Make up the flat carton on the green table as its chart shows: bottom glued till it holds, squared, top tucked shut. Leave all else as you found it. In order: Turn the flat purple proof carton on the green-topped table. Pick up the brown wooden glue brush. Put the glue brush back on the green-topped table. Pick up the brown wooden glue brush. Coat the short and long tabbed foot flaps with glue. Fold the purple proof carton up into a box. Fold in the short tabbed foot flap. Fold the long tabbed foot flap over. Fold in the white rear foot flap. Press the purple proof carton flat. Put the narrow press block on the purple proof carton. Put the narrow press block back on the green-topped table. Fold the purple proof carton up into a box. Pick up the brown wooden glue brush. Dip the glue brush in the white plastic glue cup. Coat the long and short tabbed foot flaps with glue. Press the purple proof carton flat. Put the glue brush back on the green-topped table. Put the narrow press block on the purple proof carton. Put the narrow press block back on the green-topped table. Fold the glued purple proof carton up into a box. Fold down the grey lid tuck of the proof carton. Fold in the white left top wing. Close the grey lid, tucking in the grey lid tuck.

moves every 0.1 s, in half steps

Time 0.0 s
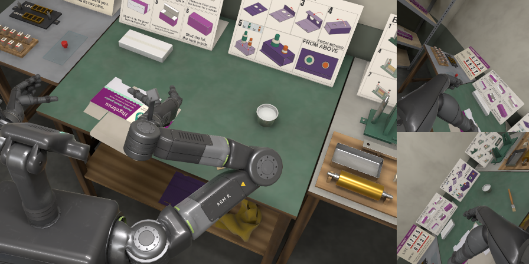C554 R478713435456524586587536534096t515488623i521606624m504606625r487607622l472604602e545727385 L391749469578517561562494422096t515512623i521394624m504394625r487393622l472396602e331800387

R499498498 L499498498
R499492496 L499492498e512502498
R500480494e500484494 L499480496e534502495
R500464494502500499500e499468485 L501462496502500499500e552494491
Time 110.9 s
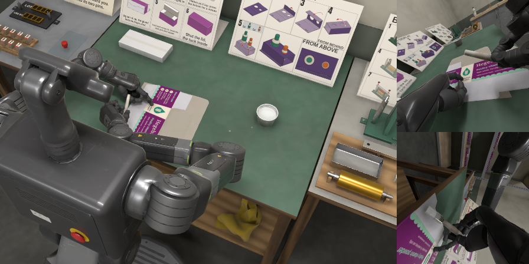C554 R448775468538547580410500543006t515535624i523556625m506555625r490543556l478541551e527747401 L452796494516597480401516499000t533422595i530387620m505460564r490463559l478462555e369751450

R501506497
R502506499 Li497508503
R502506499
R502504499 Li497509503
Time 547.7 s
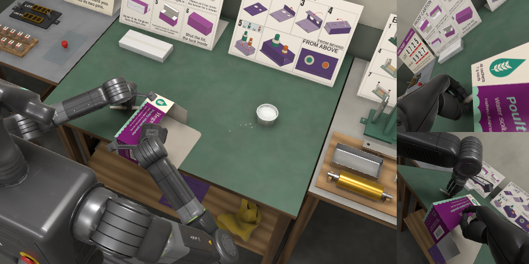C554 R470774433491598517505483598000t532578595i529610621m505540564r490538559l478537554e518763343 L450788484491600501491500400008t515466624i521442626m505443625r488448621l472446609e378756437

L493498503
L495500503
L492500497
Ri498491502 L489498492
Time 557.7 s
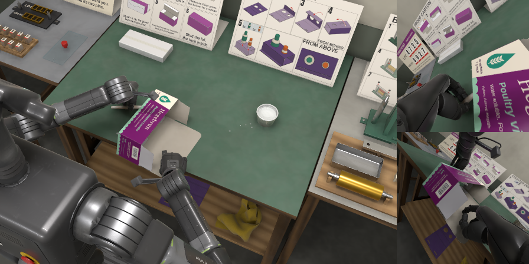C554 R485797422493598520501480598000t532578595i529610621m505540564r490538559l478537554e524758318 L452787484491600500491500400008t516465624i520442626m505443625r488449621l472446609e379756437

hold
hold
hold
hold
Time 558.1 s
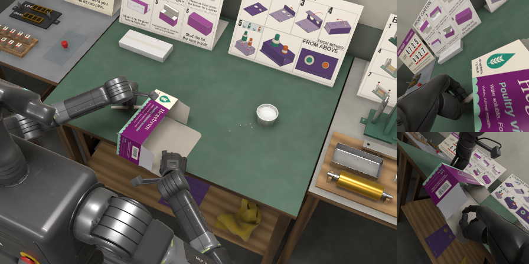C554 R485797422493598520501480598000t532578595i529609621m505540564r490538559l478537554e524758318 L452787484491600500491500400008t516465624i520442626m505443625r488449621l472446609e379756437

hold
L496500502
Ri499489504 L495500503
L493498503
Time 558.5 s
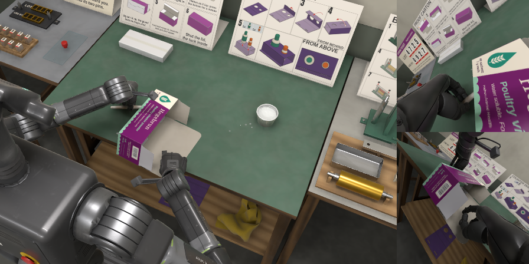C554 R485797422493598520501480598000t532578595i529609621m505540564r490538559l478537554e524758318 L451787484491600501491500400008t516465624i520442626m505443625r488449621l472446609e379756437

Ri499490504 L493498503
L491498504
Ri499491503 L493500503
Ri499492502 L493500499
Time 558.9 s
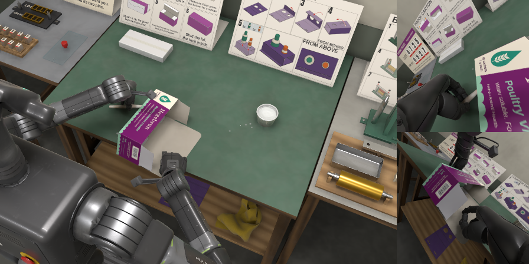C554 R485797422493598520501480598000t532578595i529609622m505540564r490538559l478537554e524758318 L450787485491600501491500400008t516465624i520442626m505443625r488449621l472446609e378756437

L494502492
L494502487
L499504485t500488496m500503498r499500500
L513506481
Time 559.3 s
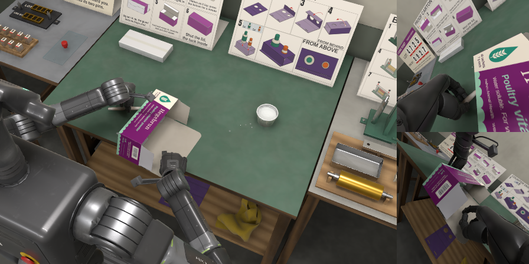C554 R485797422493598520501480598000t532578595i529609622m505540564r490538559l478537554e524758318 L450788483491600501491500400008t516465624i520441626m504443624r488449621l472446609e377757436

L527508478
L527506487
L517502499
L507500506
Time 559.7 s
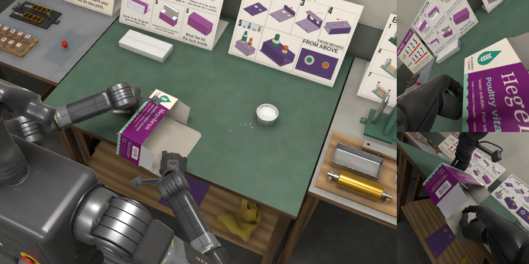C554 R485797422493598520501480598000t532578595i529610621m505540564r490538559l478537554e524758318 L454789481491600501491500400008t515465624i520441626m504443624r487449621l472446609e381757435

L503500505
L501498506
L501498506
L499498507
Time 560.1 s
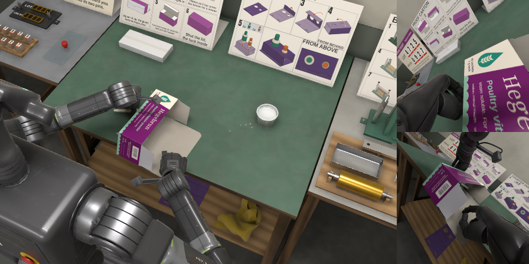C554 R485797422493598520501480598000t532578595i529610621m505540564r490538559l478537554e524758318 L454789482491600500491500400008t515465624i520441626m504443624r487448621l472446609e381757436

L495498504
L494498505i500508498r501502499
L493498503
L493500503
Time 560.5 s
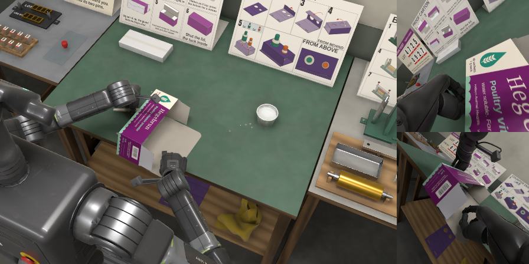C554 R485797422493598520501480598000t532578595i529610621m505540564r490538559l478537554e524758318 L454789483491600501491500400008t515465624i521442626m504443624r488448621l472446609e381757436

L491500504
Ri499492502 L491500504
L493498503
L495498503
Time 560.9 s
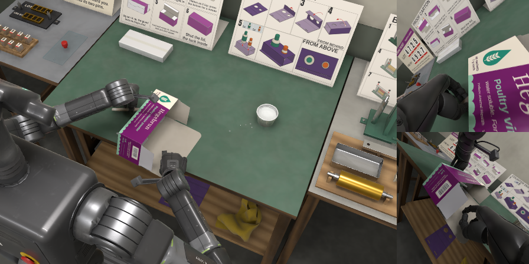C554 R485797422493598520501480598000t532578595i529610621m505540564r490538559l478537554e524758318 L452789483491600501491500400008t515465624i521442626m504443624r488448621l472446609e380757436

L493498503
L493498503
L493498503
L494498505
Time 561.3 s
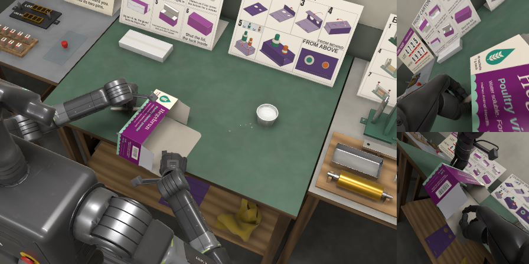C554 R485797422493598520501480598000t532578595i529610621m505540564r490538559l478537554e524758318 L451789484491600500491500400008t515465624i521442626m504443624r488449621l472446609e379757436

Ri499491503 L494500505
L493500503
L493498503
Ri499492503 L493496499
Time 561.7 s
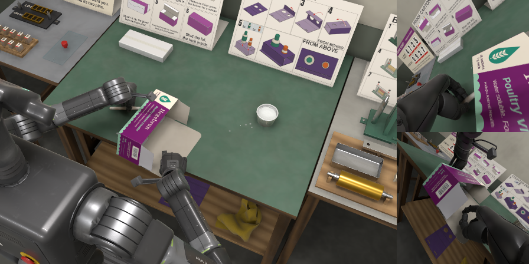C554 R485797422493598520501480598000t532578595i529610621m505540564r490538559l478537554e524758318 L450789485491600501491500400008t515465624i521442626m504443624r488449621l472446609e378757436

L493494494
L493494490e490498502
L493492490
L495494494
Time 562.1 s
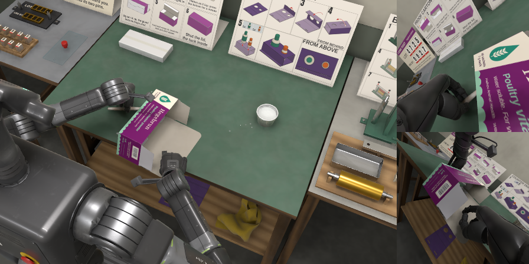C554 R485797422493598520501480598000t532578595i529610621m505540564r490538559l478537554e524758318 L449788483491600501491500400008t515465624i521441626m504443624r488449621l472446609e376757437

hold
hold
Lt502488497i500509497m500502500
hold
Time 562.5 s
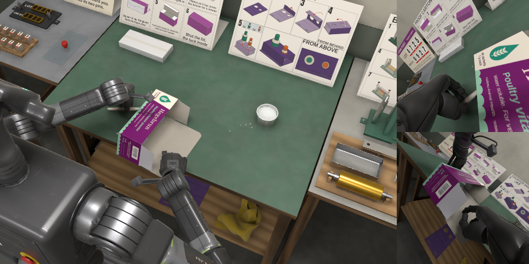C554 R485797422493598520501480598000t532578595i529610621m505540564r490538559l478537554e524758318 L449788483491600501491500400008t515465624i521442626m504443624r488449620l472446609e376757437

hold
L511492495t501488496r500499501
L520488491
L527484487
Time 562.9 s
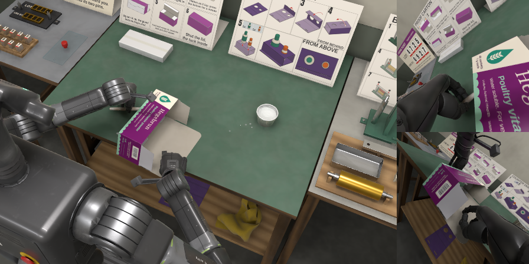C554 R485797422493598520501480598000t532578595i529610621m505540564r490538559l478537554e524758318 L451787482491600500491500400007t515465624i521442626m504443625r488448621l472446609e378757437

L525486488
L520488495
L512494501
L503498507
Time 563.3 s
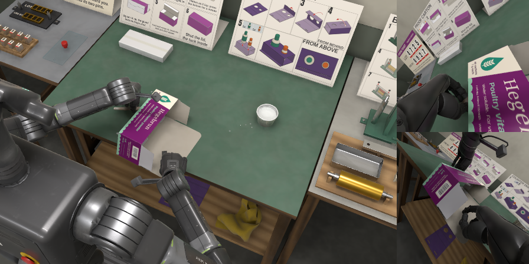C554 R485797422493598520501480598000t532578595i529610621m505540564r490538559l478537554e524758318 L455785481491600501491500400007t515465624i521442626m504443625r488448621l472446609e382756437

L502500508
L502498510
L504498509
L501498506
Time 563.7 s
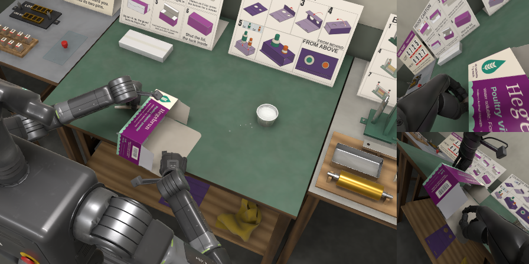C554 R485797422493598520501480598000t532578595i529610621m505540564r490538559l478537554e524758318 L455785483491600500491500400007t515465624i521442626m504443625r488448621l472446609e383755437

L495498504
L493498503
L491500504
L492500506
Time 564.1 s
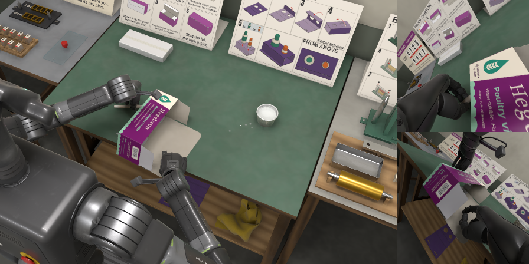C554 R485797422493598520501480598000t532578595i529610621m505540564r490538559l478537554e524758318 L454785483491600501491500400007t515465624i521442626m504443625r488448621l472446609e382755437

L492500506
L493498503
L493498503
L493498503
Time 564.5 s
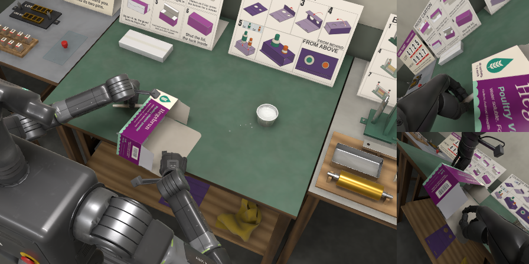C554 R485797422493598520501480598000t532578595i529610621m505540564r490538559l478537554e524758318 L453785484491600501491500400007t515465624i521442626m504443625r488448621l472446609e381755437

L493498503t502489496i499509496r500501500
L493500503
L493500503
L493500503
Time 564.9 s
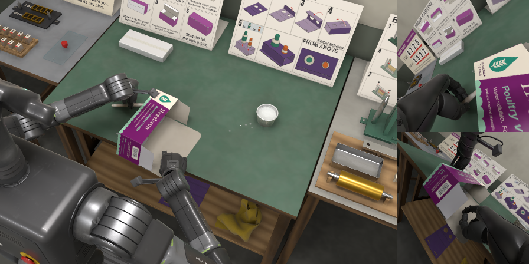C554 R485797422493598520501480598000t532578595i529610621m505540564r490538559l478537554e524758318 L452785485491600501491500400008t515465624i521442626m504443625r488449621l472446609e380755438

L493498503
L491498504
L491498504
L482502500
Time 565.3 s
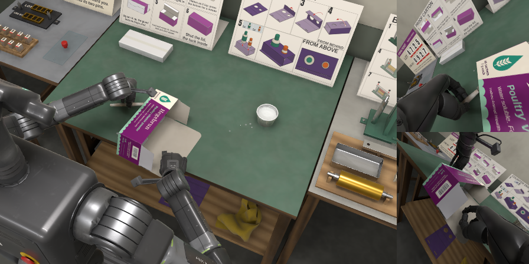C554 R485797422493598520501480598000t532578595i529610621m505540564r490538559l478537554e524758318 L450785486491600501491500400008t515465624i521442626m504443625r488449621l472446609e379755438

L475504494
L468506493
L470504492
hold
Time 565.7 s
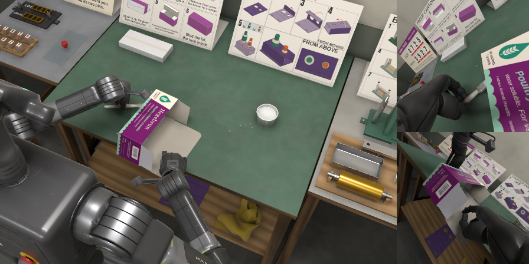C554 R485797422493598520501480598000t532578595i529610621m505540564r490538559l478537554e524758318 L445786484491600501491500400008t515465624i521442626m504443625r488449621l472446609e374757437

L490500498
L498498501
hold
hold
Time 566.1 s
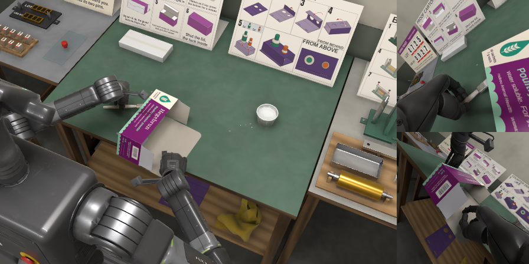C554 R485797422493598520501480598000t532578595i529610621m505540564r490538559l478537554e524758318 L445786484491600501491500400008t515465624i521442626m504443625r488449621l472446609e373757437

L519496498
L537494494
L552492488e545490505
L549496486
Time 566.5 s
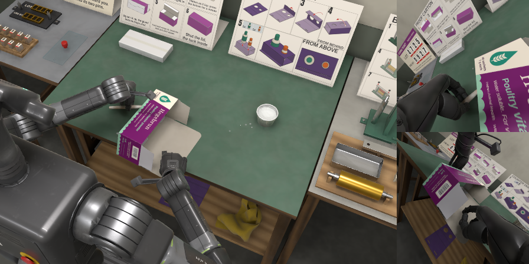C554 R485797422493598520501480598000t532578595i529610621m505540564r490538559l478537554e524758318 L451786483491600500491500400008t515465624i521442626m504443625r488449621l472446609e378756437

L533496491
L515498499
L503498505t503489496m500503498
L502500508
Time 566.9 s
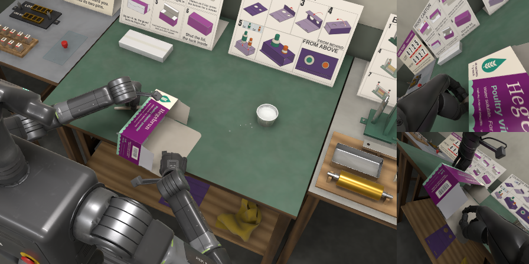C554 R485797422493598520501480598000t532578595i529610621m505540564r490538559l478537554e524758318 L455786483491600500491500400007t516465624i521442626m504444624r488449621l472446609e382755437

L503498507
L503498507
L500498504
L495500504
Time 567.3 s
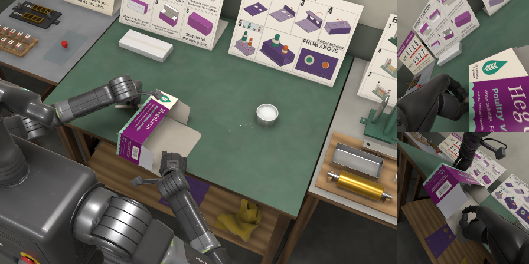C554 R485797422493598520501480598000t532578595i529610621m505540564r490538559l478537554e524758318 L455785484491600500491500400007t516465624i521442626m504444624r488449621l472446609e383755438

L495500504
L495500504
L495498504
L494498505
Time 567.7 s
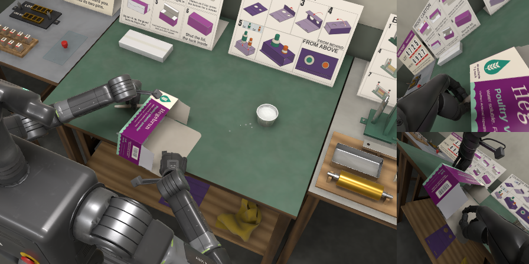C554 R485797422493598520501480598000t532578595i529610621m505540564r490538559l478537554e524758318 L455786484491600500491500400007t516465624i521442626m504444624r488449621l472446609e382755438

hold
L495498503
L495498503
L494500505
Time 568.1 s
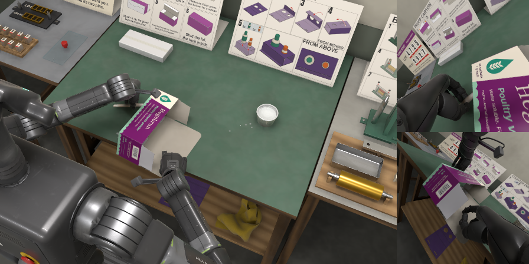C554 R485797422493598520501480598000t532578595i529610621m505540564r490538559l478537554e524758318 L454785485491600501491500400007t516465624i521442626m504444624r488449621l472446609e381755438

L495500504t501488497m500502500
L495500504
L495498503
L495498503
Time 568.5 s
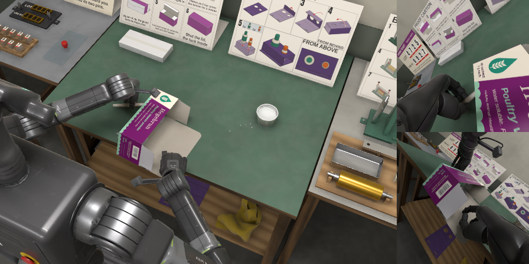C554 R485797422493598520501480598000t532578595i529610621m505540564r490538559l478537554e524758318 L453786486491600501491500400007t516465624i521442626m504444624r488449621l472446609e381755438

L495498503
L495498504
L495498504
L495500504
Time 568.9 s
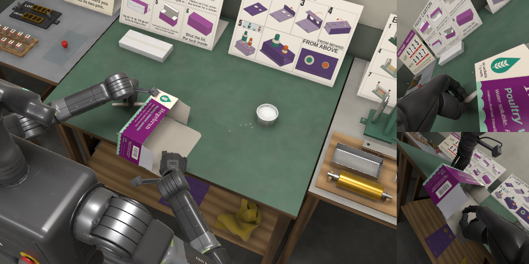C554 R485797422493598520501480598000t532578595i529610621m505540564r490538559l478537554e524758318 L452786486491600500491500400007t516465624i521442626m504444625r488449621l472446609e380755438

L495500504
L493500503
L486500498
L479504492t500494498i500504499l500501500
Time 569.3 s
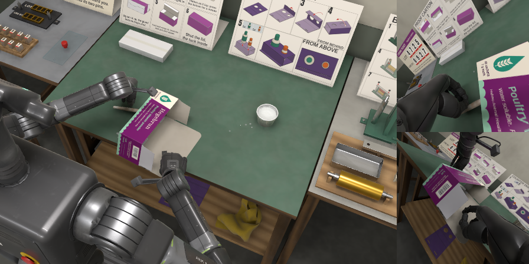C554 R485797422493598520501480598000t532578595i529610621m505540564r490538559l478537554e524758318 L451786487491600501491500400000t516458622i521447624m504446624r488449621l472446609e379755438

L472506489t500495498i500504499
Ri499493502 L474506488t499504502i500498501m500499501l500501500
L483502493t499502502i500502501m500502501
L492500497t499500502
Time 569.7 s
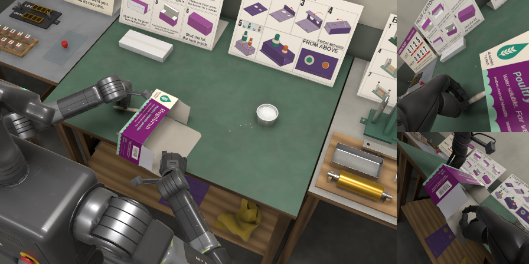C554 R485797422493598520501480598000t532578595i529610621m505540564r490538559l478537554e524758318 L447787485491600501491500400000t515460624i521447625m504446625r488449621l472447609e375756437

Lt500497500i500504500m500504500
Li500502499m500501500
R500498500500500500500 Lt501491497i500505498m500502499
Lt501487495i499508497m500502499
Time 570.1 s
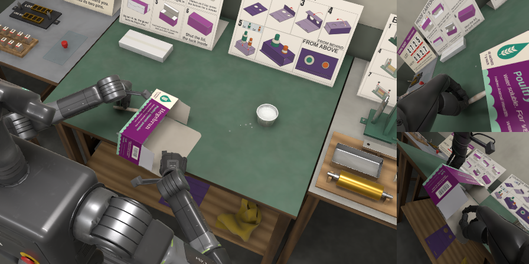C554 R485796422493598521501479598000t532578595i529608622m505540564r490538559l478537554e524758318 L446787485491600500491500400000t515458624i521448625m504449625r488449621l472447609e374756437

Lt501487495m500503499
Ri499495502 Lm500502499
Lt502489496i500508497
Ri500497501 Lt501496499i501504499m500501500
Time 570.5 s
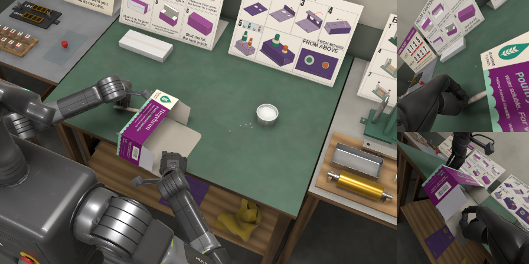C554 R485796422493597521501479598000t532578595i528607623m505540564r490538559l478537554e524758318 L446787485491600500491500400000t514456623i521448626m504449624r488449621l472447609e374756437

Lt501499499i500502499m500499500
Ri500498500 Li500502499
Ri500499500 Lm500501500
Lm500501500
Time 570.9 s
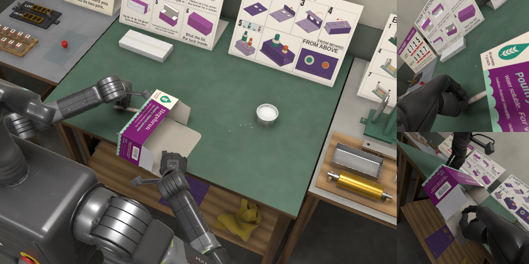C554 R485796422493598521501479598000t532578595i529608622m505540564r490538559l478537554e524758318 L447787485491600501491500400000t515458623i522448625m504449625r488449621l472447609e374756437

hold
hold
hold
hold
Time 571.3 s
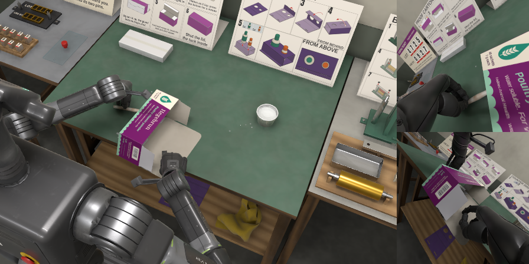C554 R485796422493598521501479598000t532578595i529608622m505540564r490538559l478537554e524758318 L447787485491600501491500400000t515458623i522448625m504449625r488449621l472447609e375756437

Ri500499501
Li499503499
Ri500500501 Lt501496500
hold
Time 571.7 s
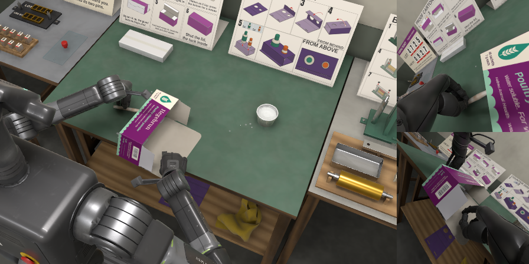C554 R485796422493598521501479598000t532578595i529609622m505540564r490538559l478537554e524758318 L447787485491600501491500400000t515458624i521448625m504449625r488449621l472447609e375756437

hold
R498502501i499498500 Lt501496499
hold
Ri499499500
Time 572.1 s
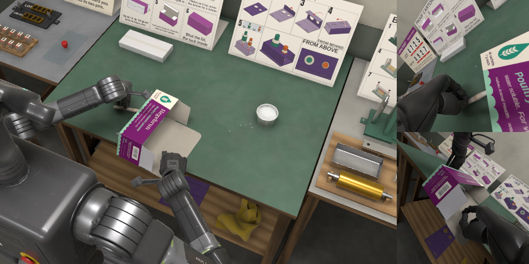C554 R485796422493598521501479598000t532578595i528608622m505540564r490538559l478537554e524758318 L447787485491600501491500400000t515458624i521448626m504449625r488449621l472447609e374756437

Ri500501499
Lt501497498
hold
Li500503499
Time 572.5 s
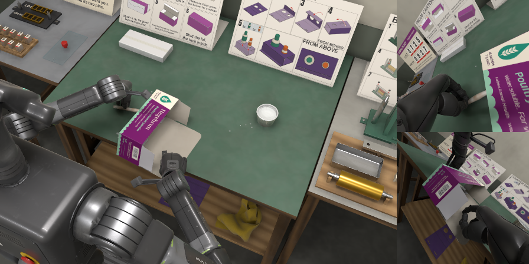C554 R485797422493598521501479598000t532578595i528610621m505540564r490538559l478537554e524758318 L447787485491600501491500400000t515458624i521448626m504449625r488449621l472447609e374756437

hold
Ri500499501
hold
hold
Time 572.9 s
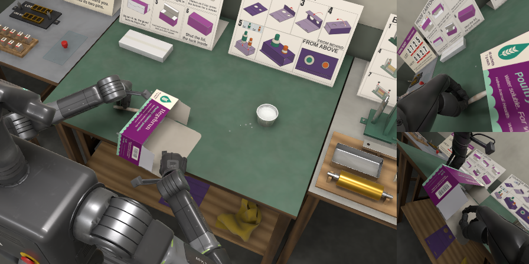C554 R485797422493598521501479598000t532578595i528609622m505540564r490538559l478537554e524758318 L447787485491600501491500400000t515458623i521448625m504449625r488449621l472447609e374756437

Ri501500500 L477464513499500489500t500498499i500502499m500499500r499499500
L458436522500500482500t500503500i500497500m500495500r499494501l500495501
L458440522501500484500t500511501i501489501m500488501r500488501l500490500
Ri500501500 L478474510t501515501i500487501m500487500r500485500l501489500
